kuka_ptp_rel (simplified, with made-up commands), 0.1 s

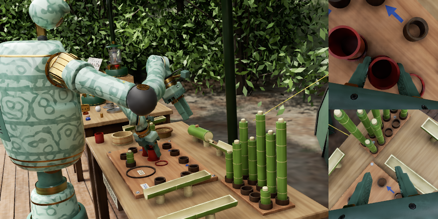R joints 52 66 -45 127 104 -139 -30, 428 -387 289, 30 -37 -88, -78 -62 0, 45. L joints 76 -9 -118 70 76 -81 -44, 463 -54 45, 39 11 -91, 28 -96 0, 47. Torso joints 375. Base. Camera -401 -1567 660, 51 83 -23, 84 -54 -8

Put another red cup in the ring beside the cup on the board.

L: PTP_REL {A1 -0.01, A2 0.05, A3 -0.01, A4 0.03, A5 0.02, A6 0.01, A7 -0.04}
L: GRIP(62.0)
